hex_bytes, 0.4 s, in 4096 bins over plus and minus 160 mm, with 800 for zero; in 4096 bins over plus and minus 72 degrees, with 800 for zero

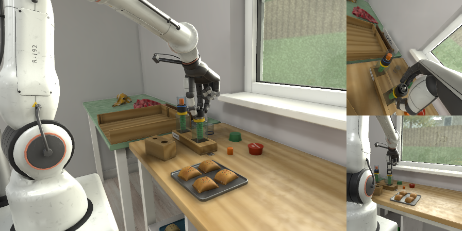R 83 214 896, 1 100 0, 52 0 86, 49, tips 21 31 176, 33 101 178, 9 101 177, -14 58 94, -30 56 84. Base. Camera 1192, -2 25 97, 100 7 0

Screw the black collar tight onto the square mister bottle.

7FE80A80E8067F65A4A4D800800800800800800800800800800800800800800800800800800
